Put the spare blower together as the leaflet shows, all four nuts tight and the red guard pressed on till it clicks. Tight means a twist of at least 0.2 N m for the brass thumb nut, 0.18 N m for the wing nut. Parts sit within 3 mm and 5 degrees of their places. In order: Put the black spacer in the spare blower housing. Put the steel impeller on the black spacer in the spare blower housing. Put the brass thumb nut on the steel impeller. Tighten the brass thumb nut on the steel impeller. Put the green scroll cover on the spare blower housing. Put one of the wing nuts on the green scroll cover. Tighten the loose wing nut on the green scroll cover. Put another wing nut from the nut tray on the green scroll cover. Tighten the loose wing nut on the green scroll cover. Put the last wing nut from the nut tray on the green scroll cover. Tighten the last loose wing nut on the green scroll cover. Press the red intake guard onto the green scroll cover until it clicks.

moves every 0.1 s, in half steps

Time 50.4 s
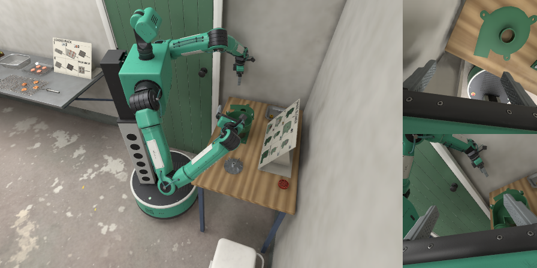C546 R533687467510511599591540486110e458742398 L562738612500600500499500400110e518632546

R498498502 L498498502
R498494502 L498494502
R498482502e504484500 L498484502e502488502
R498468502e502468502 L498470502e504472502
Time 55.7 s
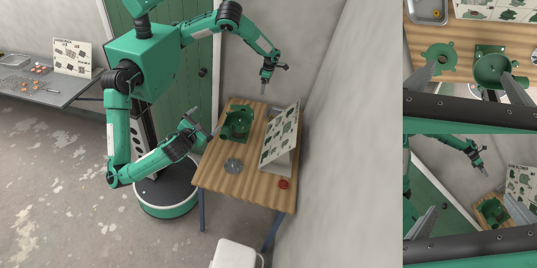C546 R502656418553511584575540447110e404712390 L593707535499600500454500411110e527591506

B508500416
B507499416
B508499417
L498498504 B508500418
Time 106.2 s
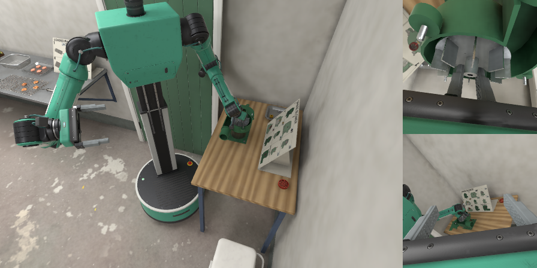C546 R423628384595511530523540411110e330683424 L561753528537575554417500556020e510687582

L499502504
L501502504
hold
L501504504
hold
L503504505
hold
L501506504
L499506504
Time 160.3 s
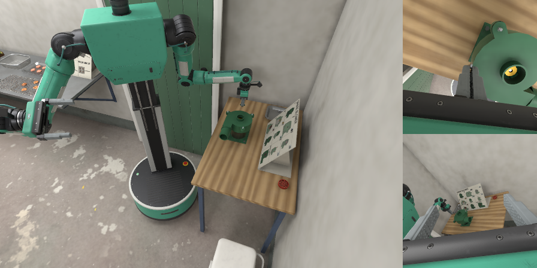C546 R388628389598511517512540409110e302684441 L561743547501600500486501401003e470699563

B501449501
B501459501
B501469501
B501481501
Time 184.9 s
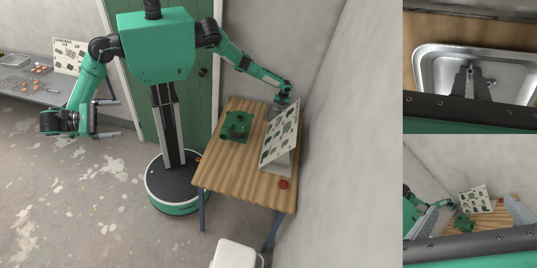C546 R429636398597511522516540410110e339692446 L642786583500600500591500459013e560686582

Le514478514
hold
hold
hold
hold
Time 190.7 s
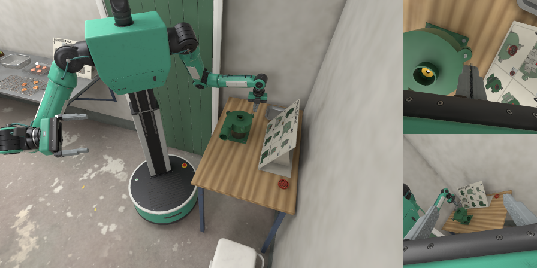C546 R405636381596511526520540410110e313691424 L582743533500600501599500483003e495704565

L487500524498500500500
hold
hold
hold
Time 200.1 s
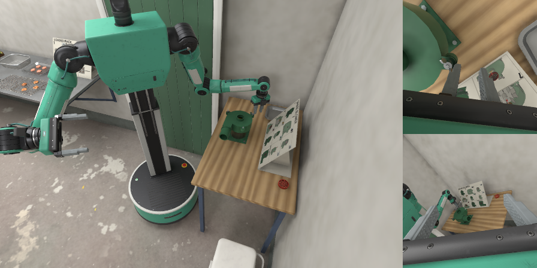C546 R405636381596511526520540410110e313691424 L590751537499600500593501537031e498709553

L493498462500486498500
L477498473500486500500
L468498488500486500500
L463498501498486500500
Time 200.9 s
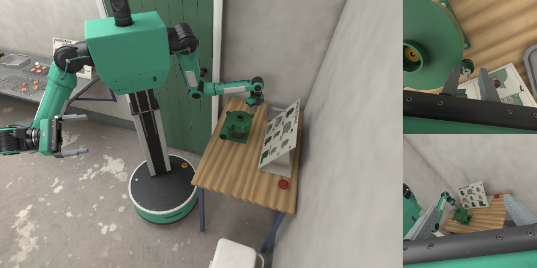C546 R404636380596511526520540410110e313691424 L580751538501600499583500555031e489712549

L492486533502492502500
L500476512
L505480483
L506492460
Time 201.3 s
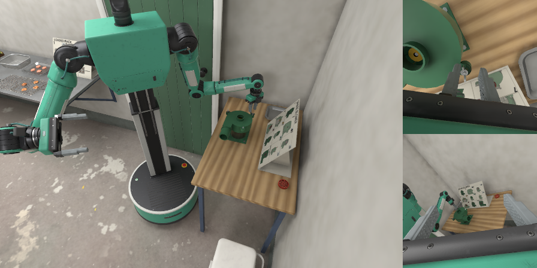C546 R405636381596511526520540410110e313691424 L580748538500600500582500557031e489712549

L504510468
L500520488
L498524502
L497520504
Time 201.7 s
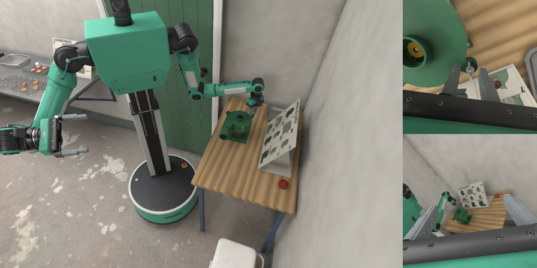C546 R405636381596511526520540410110e313691424 L580752535500600500582500557031e489712547

L500512502
hold
hold
hold
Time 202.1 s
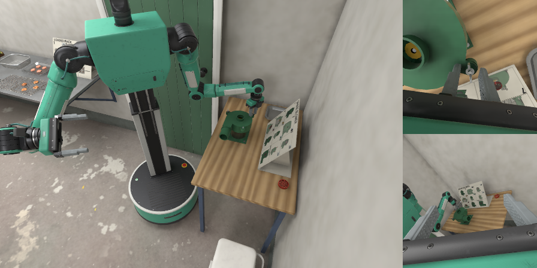C546 R405636381596511526520540410110e313691424 L581753535500600500582500557031e489713546

L498498502500500500470
hold
hold
hold
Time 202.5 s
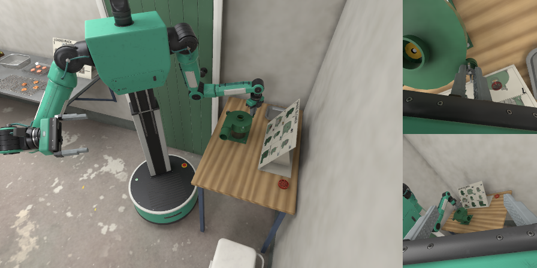C546 R405636381596511526520540410110e313691424 L581753535500600500582500557013e489713546

L500500502500506500500
L500500502500536500500e505488536
L500500502500568500500
L500500502498586500500
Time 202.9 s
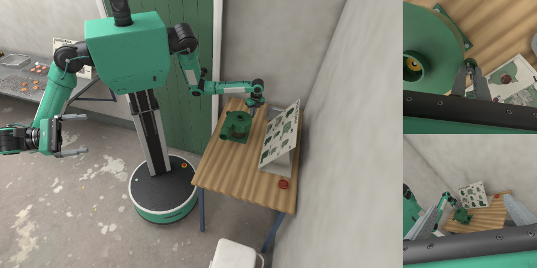C546 R404636381596511526520540410110e313691424 L580753535500600500594500535013e490710553

L502500502498590498500
L502500502500590498500e517462571
L502500502500586498500
L502500502500566500500
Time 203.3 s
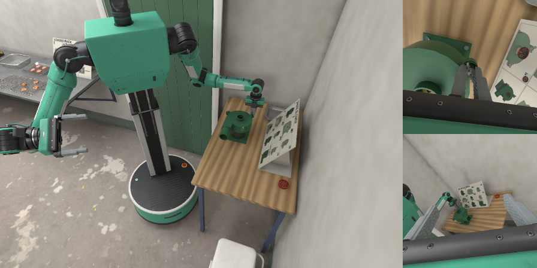C546 R404636381596511526520540410110e313691424 L580753535500600500594500466013e493703567

L502500502500544500500
L504500503500534498500
L504500503500532498500
L504500503500530498500
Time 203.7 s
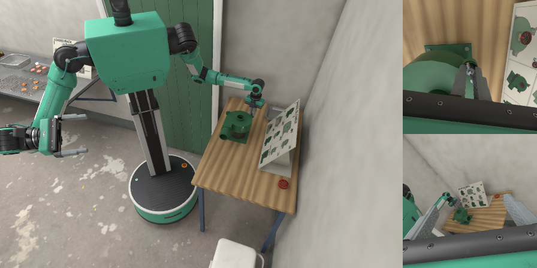C546 R404636381596511526520540410110e313691424 L580753535499600500583501444013e495699572

L504500503498532498500
L504500503498540498500
L504500503500544498500
L504500501500538498500
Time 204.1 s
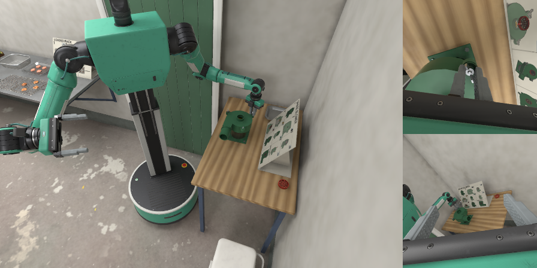C546 R404636381596511526520540410110e313691424 L580753535500600500566500425015e497696576

L500500502500498500500
hold
hold
hold
hold
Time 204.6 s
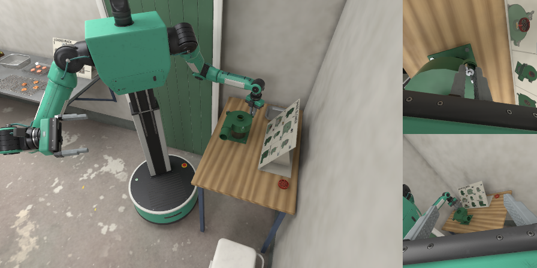C546 R405636381596511526520540410110e313691424 L580753535500600500570500428014e496696576

L500500502500504500517
hold
hold
hold
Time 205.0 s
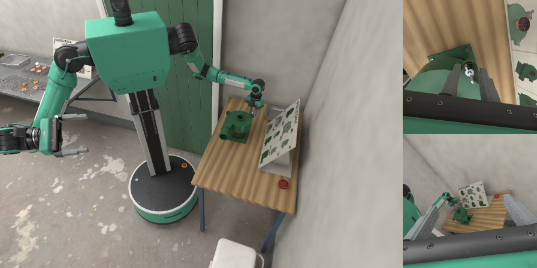C546 R405636381596511526520540410110e313691424 L580753535499600500569501427031e497696576

hold
L500482502
L500462502
L514466513500500498500
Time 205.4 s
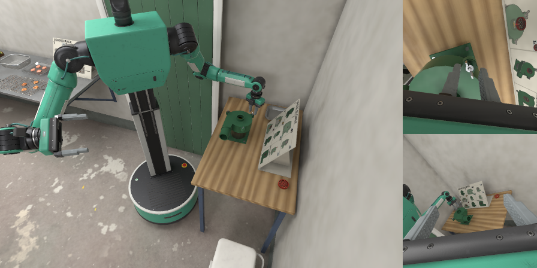C546 R405636381596511526520540410110e313691424 L581748535500600500568500427031e497695577

L531484530501500494500
L552510547503502482500
L568530560508502469500
L578544568511502465500
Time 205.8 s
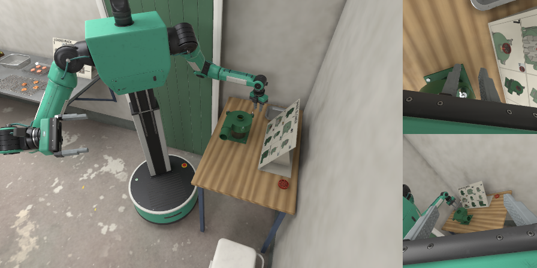C546 R405636381596511526520540410110e313691424 L593752546515599504567493426031e498694579

L580552573510502469500
L576556570504504489500e542492496
L567562566495504515500
L562558561490504529500
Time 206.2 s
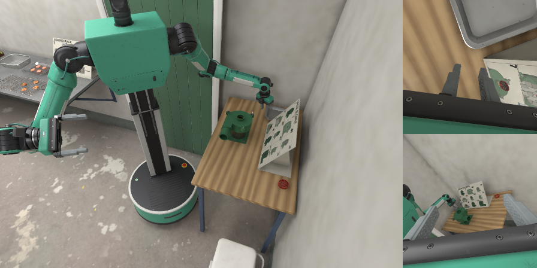C546 R404636381596511526520540410110e313691424 L608764560515599504565493424031e508692577

L556554556490502531500
L546544548493502523500
L534530537497502514500
L518516524
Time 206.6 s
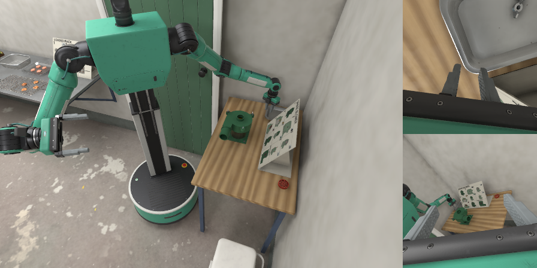C546 R405636381596511526520540410110e313691424 L618773569500600499565500424031e528687568

L506504509
L499500504
hold
hold
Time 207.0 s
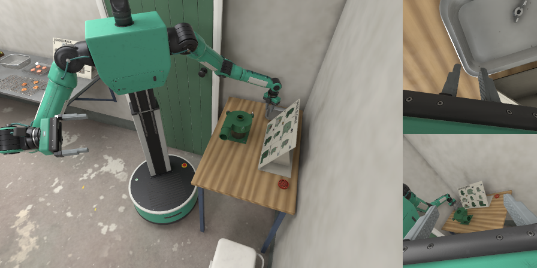C546 R405636381596511526520540410110e313691424 L618773570500600500564500424031e531686567

B498504498
L498498500 B492514493
B484528486
B477540480
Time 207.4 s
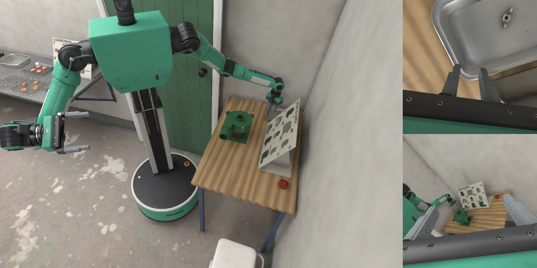C546 R405636387597510523518540410110e316691432 L625772570501600500562500422031e536686570

B473546477
B473548477
B475545478
B479537481
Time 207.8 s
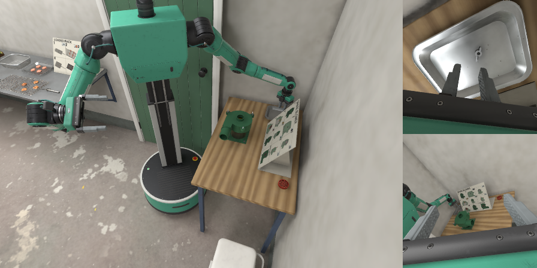C546 R415635407598511517511539409110e326691455 L645774574500600500557500418031e555686578

B485526487
B493512494
hold
hold
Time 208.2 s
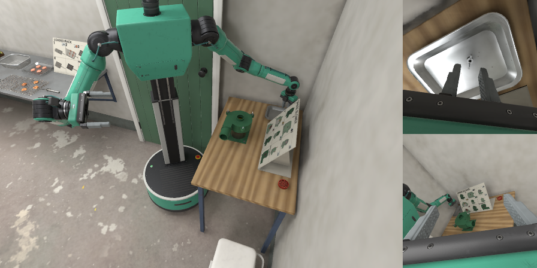C546 R415636410598511515510540409110e329692464 L648773574500600500555500417031e561687582

hold
hold
hold
hold
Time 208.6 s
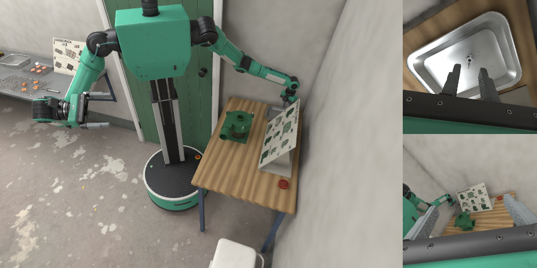C546 R416636410598511515510540409110e329691463 L649774574500600500556500417031e561686581

hold
hold
L496516500500500500481
L496538500500498500500
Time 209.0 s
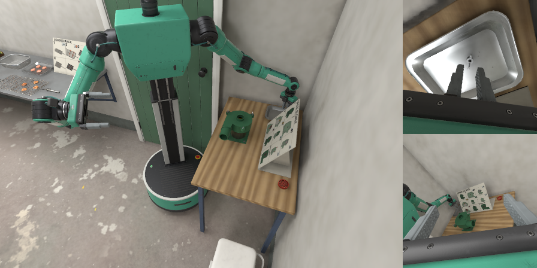C546 R415636410598511515510540409110e329691463 L648776574500600500556500417012e562687580

L496546500
L498540500
L498530500
L498520500
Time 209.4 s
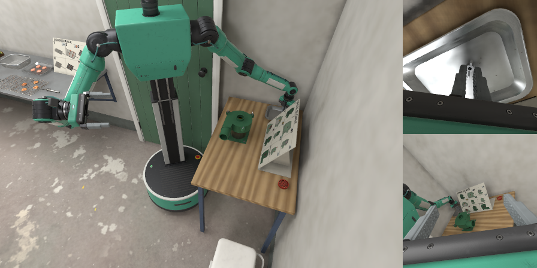C546 R416636410598511515510540409110e329691463 L648784574500600500556500417012e564688574

hold
L498502502
hold
hold
hold
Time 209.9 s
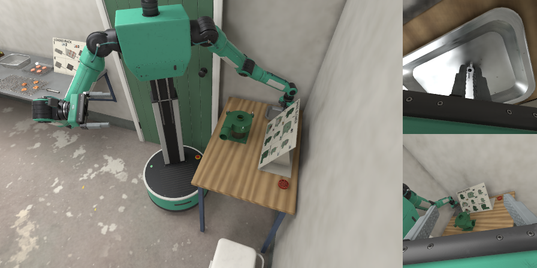C546 R415636410598511515510540409110e329691463 L648785574500600500556500417012e565688572

hold
L498496502500500500488
hold
hold
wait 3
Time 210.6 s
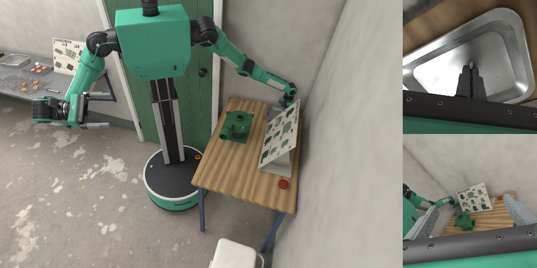C546 R415636410598511515510540409110e329691463 L648785574500600500556500417003e565688572

L500486500
L498464502
L498446504
R496498504 L498438504
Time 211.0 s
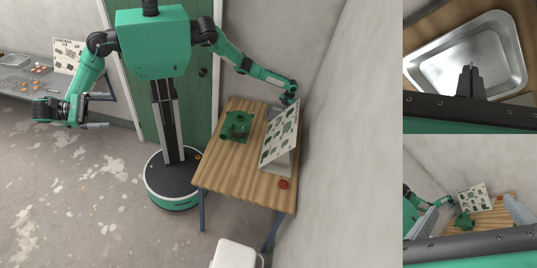C546 R415636410598511515510540409110e329691463 L648777574500600500556500417003e562688578

L498450502
L496474500
L498492500
hold
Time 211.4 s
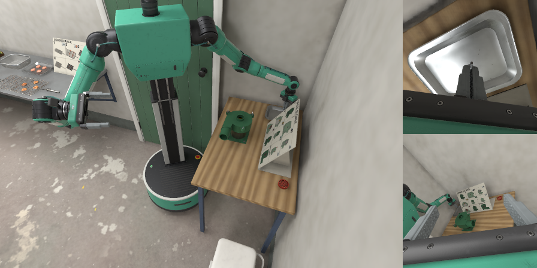C546 R415636410598511515510540409110e329691463 L648773573500600500556500417003e560687582

hold
B501498501
B506493505
B513485511
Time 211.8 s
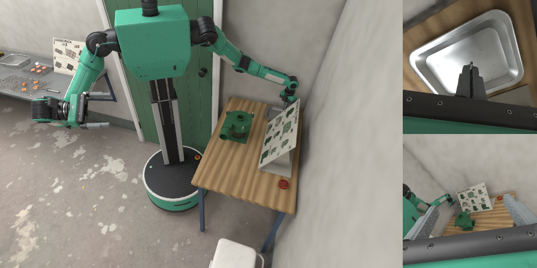C546 R416635409598511516511539409110e329691462 L647773574500600500557500418003e559687581

B520477517
B526470522
B532464527
B536459531
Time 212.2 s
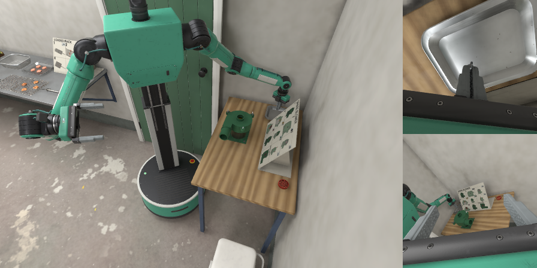C546 R414636392597511523517540410110e325691442 L633773573500600500563500422003e547687576

B540454535
B543452537
B546449539
B546449539
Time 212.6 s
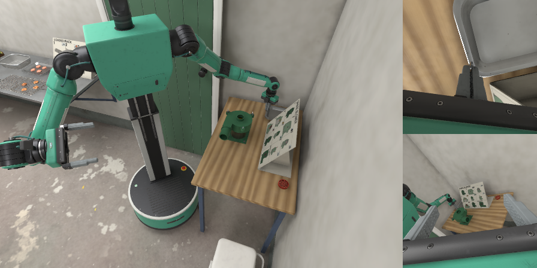C546 R415636367593511534527540412110e321691407 L612773572500600500571500430003e527687564

B545449539
B543451537
B541453535
B537458532
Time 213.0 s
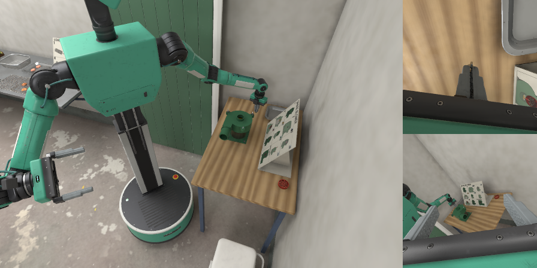C546 R418636342589511544536540416110e321691371 L592772567500600500578500438003e509687551

B533463528
B527469523
B520476518
L500502504 B514483513
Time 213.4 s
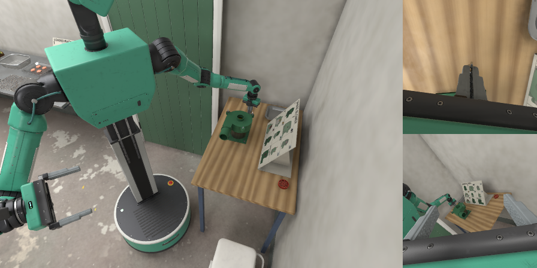C546 R422636327586511549542540418110e322691349 L581772563500600500582500443003e497687541

B508492506
hold
hold
hold
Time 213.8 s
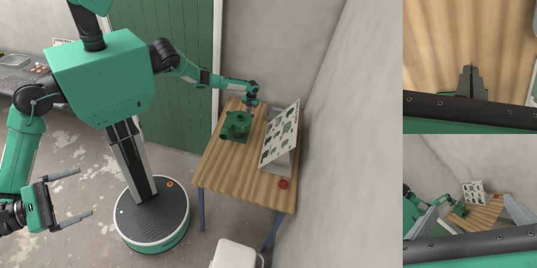C546 R423635327586511550542540418110e323691345 L580773563500600500582500443003e496687539

hold
hold
hold
hold
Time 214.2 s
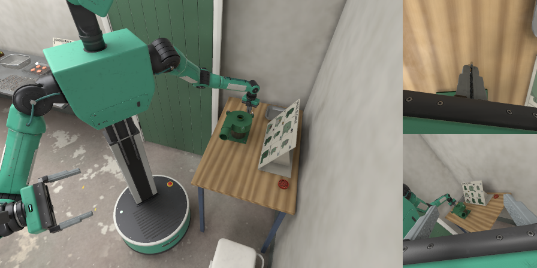C546 R423636326586511550542540418110e323691345 L580773563500600500582500443003e496687539

hold
L496470498501504498500
L495440491503510495500
L491414473508516484500
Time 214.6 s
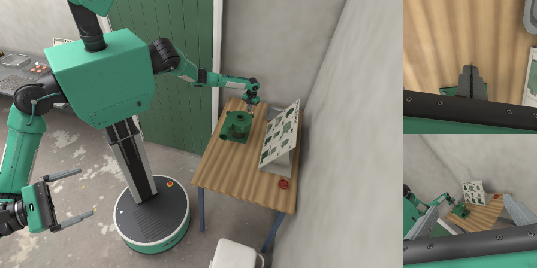C546 R423636327586511550542540418110e323691345 L580765562503600502579499439003e492686542

L489404455514520476500
L485406439520524468500
L484416428525526463500
L477424414522526468500
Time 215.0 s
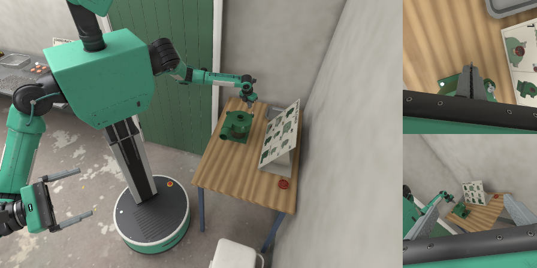C546 R423636326586511550542540418110e323691345 L577746548528595515566493425003e471686548

L472430402518528482500
L465442392506530505500
L461454388496530527500
L458470384487528540500
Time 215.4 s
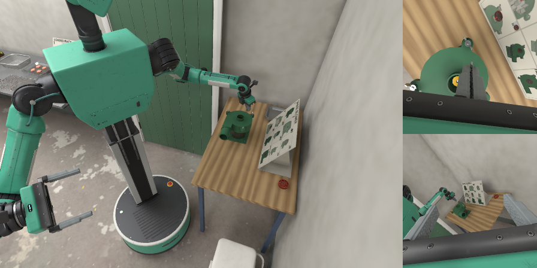C546 R422636326586511550542540418110e323691345 L570735524524596512549499413003e468685550

L456486388483526545500e566490496
L460508399484524537500e554500489
L466528415488520525500
L476540444493514514500
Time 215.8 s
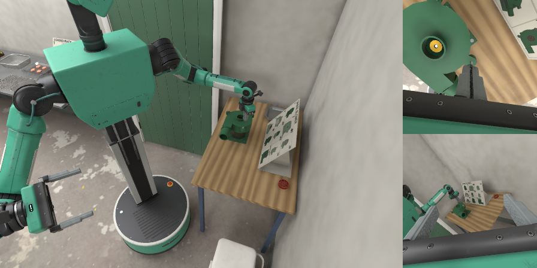C546 R423636326586511550542540418110e323691345 L563737506503600501536500407003e478685548

L486540469497510507500
L494524488
L497508496
hold
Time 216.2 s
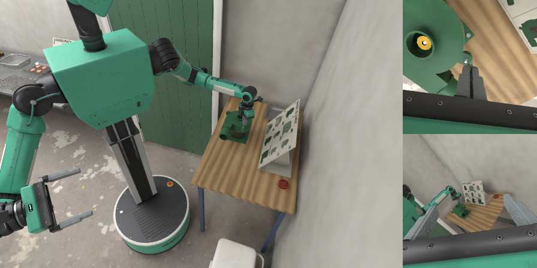C546 R423636327586511550542540418110e323691345 L561743502500600500532500405003e479686546

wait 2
L498500504
L497504507
L497508507
L495508506
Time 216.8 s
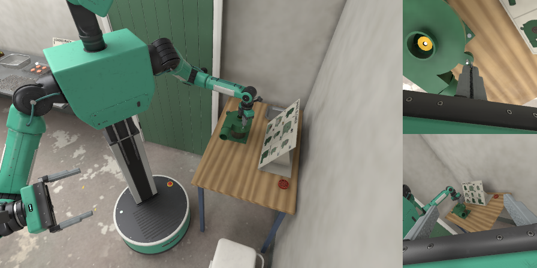C546 R423636326586511550542540418110e323691345 L561744503500600500532500405003e479686546

L496506505
L497506505
L497506505
L496508505
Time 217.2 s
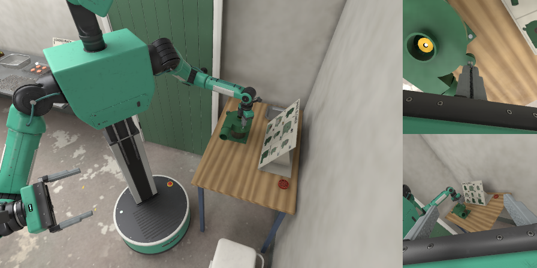C546 R423636326586511550542540418110e323691345 L561746504500600500532500405003e478687546

L496508503
L499508502
L499508502
L499508502
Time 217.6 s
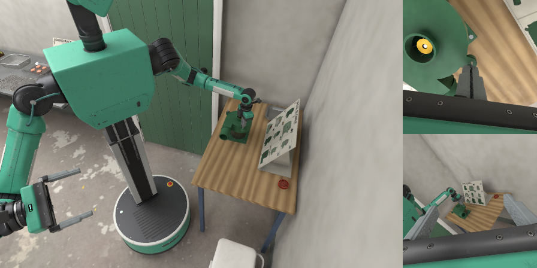C546 R423636326586511550542540418110e323691345 L561748504500600500532500405003e478687546

L497508501
L498506499
L498506499
L497508501
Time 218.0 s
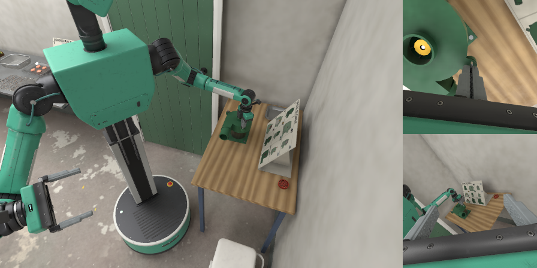C546 R423636326586511550542540418110e323691345 L561750504500600500532500405003e478688545

hold
L497498501
hold
hold
